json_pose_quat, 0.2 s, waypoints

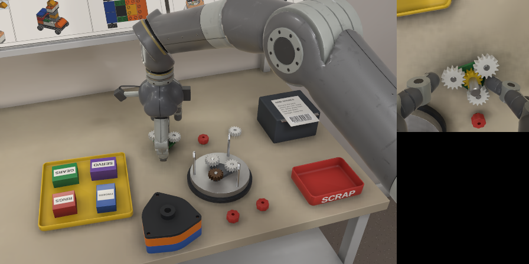R 705 327 839, 4 -1 -100, 98 -17 4, 63, tips 0 -45 176, 30 98 175, 0 42 178, -30 97 175. Base. Camera -134 397 1514, 78 -14 -61, -18 -98 0
{"arm": {"position": [0.705, 0.327, 0.839], "rotation": [0.016, 0.765, 0.644, 0.013], "gripper": 0.063, "thumb": [0.000, -0.045, 0.176], "index": [0.030, 0.098, 0.175], "middle": [0.000, 0.042, 0.178], "ring": [-0.030, 0.097, 0.175]}, "base": [0.000, 0.000, 0.000]}

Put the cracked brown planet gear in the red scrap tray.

{"arm": {"gripper": 0.086, "thumb": [0.000, -0.055, 0.176], "index": [0.030, 0.118, 0.163], "middle": [0.000, 0.054, 0.178], "ring": [-0.030, 0.117, 0.163]}}
